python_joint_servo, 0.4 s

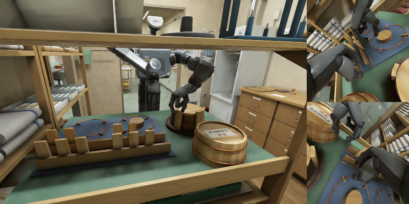R joints 105 60 -115 124 55 -63 109, 555 -102 970, -5 -3 -100, 98 -19 -4, 29, tips 17 24 124, 26 69 125, 6 69 124, -13 40 67. L joints 74 34 -62 68 105 -65 -47, 652 -6 974, 1 -2 -100, -4 100 -2, 28, tips 16 -25 123, 26 -69 125, 6 -69 125, -13 -40 67. Torso joints 667. Base. Camera 1245 -277 1227, -92 22 -32, 23 97 1
right.servo_j([1.825, 1.044, -2.002, 2.165, 0.963, -1.097, 1.895])
right.gripper.move(0.029)
right.move_thumb(0.017, 0.024, 0.124)
right.move_index(0.026, 0.069, 0.125)
right.move_middle(0.006, 0.069, 0.124)
right.move_ring(-0.013, 0.040, 0.067)
left.servo_j([1.297, 0.594, -1.074, 1.194, 1.838, -1.135, -0.817])
left.gripper.move(0.028)
left.move_thumb(0.016, -0.025, 0.123)
left.move_index(0.026, -0.069, 0.125)
left.move_middle(0.006, -0.069, 0.125)
left.move_ring(-0.013, -0.040, 0.067)
torso.move(0.667)
base.move(0.000, 0.000, 0.000)

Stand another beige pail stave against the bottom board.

right.servo_j([1.800, 1.273, -2.072, 2.043, 1.034, -0.878, 1.530])
right.move_index(0.025, 0.070, 0.125)
right.move_ring(-0.013, 0.040, 0.066)
left.servo_j([1.369, 0.516, -1.247, 1.296, 1.519, -0.848, -0.110])
left.gripper.move(0.029)
left.move_thumb(0.016, -0.024, 0.123)
left.move_index(0.026, -0.070, 0.125)
left.move_middle(0.006, -0.070, 0.125)
left.move_ring(-0.013, -0.040, 0.066)
torso.move(0.666)
